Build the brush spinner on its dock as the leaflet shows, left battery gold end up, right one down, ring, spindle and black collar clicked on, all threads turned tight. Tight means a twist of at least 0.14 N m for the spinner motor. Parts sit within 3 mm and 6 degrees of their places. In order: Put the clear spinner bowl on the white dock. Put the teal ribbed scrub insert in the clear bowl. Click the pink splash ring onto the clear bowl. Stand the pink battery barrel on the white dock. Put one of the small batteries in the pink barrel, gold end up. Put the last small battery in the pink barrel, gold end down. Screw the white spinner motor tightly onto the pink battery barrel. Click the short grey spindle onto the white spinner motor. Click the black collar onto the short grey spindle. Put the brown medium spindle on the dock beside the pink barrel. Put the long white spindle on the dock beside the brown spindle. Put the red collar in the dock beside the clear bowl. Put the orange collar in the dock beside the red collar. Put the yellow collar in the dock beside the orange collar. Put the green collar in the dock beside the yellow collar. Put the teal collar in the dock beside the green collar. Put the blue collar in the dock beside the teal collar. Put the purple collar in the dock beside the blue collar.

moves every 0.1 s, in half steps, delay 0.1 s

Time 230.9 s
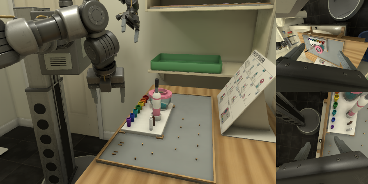C520 R473569417498590543600500504079e420514360 L488529551493580441553553566110e458431561

R491498491e489488501 Le504500498
Re496492502
hold
hold
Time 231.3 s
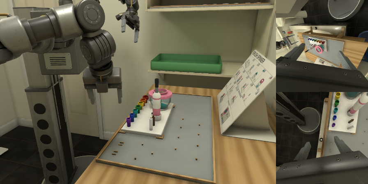C520 R472569416498590543600500505079e419512360 L488529551493580441553553566110e458431561

hold
hold
hold
hold
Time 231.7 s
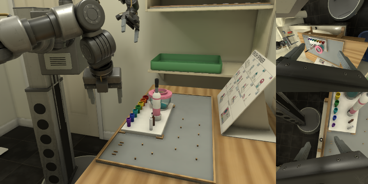C520 R472569416498590543600500505079e419512360 L488529551493580441553553566110e458431561

hold
hold
R500500500
hold
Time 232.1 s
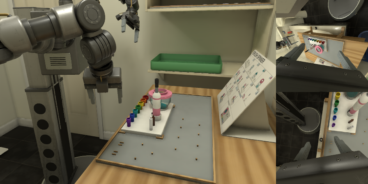C520 R472569416498590543600500505079e419512360 L488529551493580441553553566110e458431561

hold
hold
hold
hold
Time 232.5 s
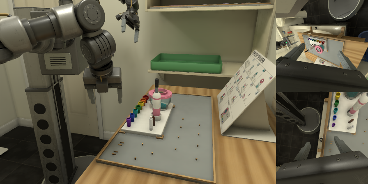C520 R472569416498590543600500505079e419512360 L488529551493580441553553566110e458431561

done
